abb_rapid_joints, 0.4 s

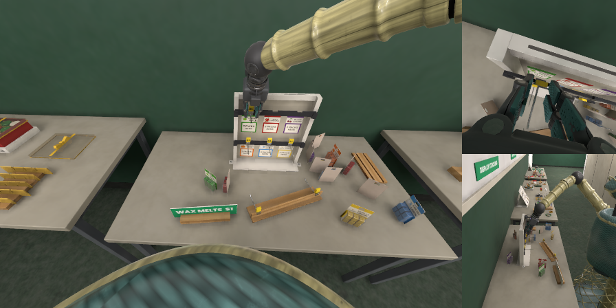R joints 135 -3 61 97 -66 -46 58, 669 307 336, 36 22 -91, 51 -86 0, 30. Torso joints 561. Base. Head 33 45. Camera 119 45 692, 59 39 -71, 55 -84 0
MoveAbsJ [135.1,-3.2,60.6,96.7,-65.9,-46.5,58.3], vmax, fine, tool0;
g_MoveTo 30.4;
Set_torso [561.4];
Set_base [0.0,0.0,0.0];
Set_head [33.3,44.9];

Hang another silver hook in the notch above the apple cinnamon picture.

MoveAbsJ [136.4,-2.0,61.9,97.8,-65.1,-47.8,58.1], vmax, fine, tool0;
